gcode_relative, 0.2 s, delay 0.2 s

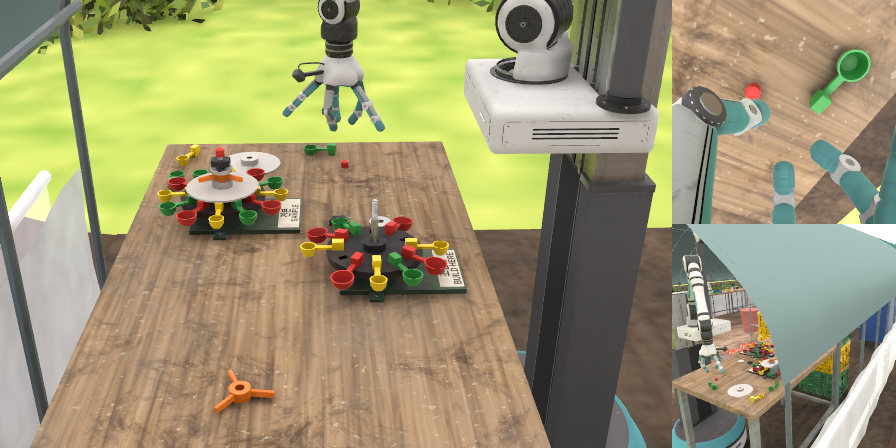R 418 -212 97, 0 0 -100, -44 -90 0, 44, tips 0 -30 146, 113 -37 129, 18 24 146, -18 24 146, -113 -37 129. Base. Camera 434 1507 722, 0 -89 -46, -100 1 -1

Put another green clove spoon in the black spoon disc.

G91 G1 X3.4 Y-8.3 Z-12.4 A-0.1 B-0.4 C-16.1 S43.4
